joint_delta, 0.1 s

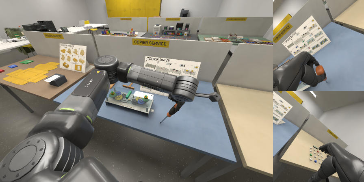R joints -31 64 47 131 58 -53 23, 406 -413 222, 42 2 -91, 91 4 42, 96, tips 15 -12 123, 21 106 124, 4 106 125, -13 107 122, -28 104 102. L joints 97 32 -94 112 57 -93 98, 486 102 180, 0 0 -100, -95 -31 0, 12, tips 16 -26 124, 16 -61 125, 7 -45 62, -11 -43 56, -22 -42 51. Torso joints 288. Base. Head 37 38. Camera 82 50 588, 60 48 -64, 60 -80 -3

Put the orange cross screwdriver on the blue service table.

R500501500501500500501500t500500500r500500500 L473430488440476508519488t501490498i501510497m500500500r500500500l500500500 B500500500
